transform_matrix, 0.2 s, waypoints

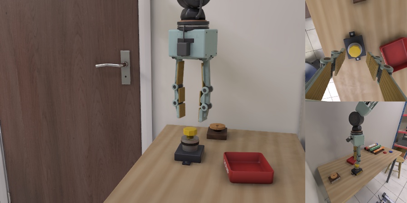R 798 366 148, 0 0 -100, 93 -36 0, 62. Camera 938 -532 391, -27 93 -23, 96 28 -1
matrix: 0.357 0.934 -0.001 0.798 0.934 -0.357 -0.003 0.366 -0.003 0.000 -1.000 0.148; gripper: 0.062

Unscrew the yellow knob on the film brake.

matrix: 0.354 0.935 0.004 0.797 0.935 -0.354 -0.003 0.366 -0.002 0.005 -1.000 0.141
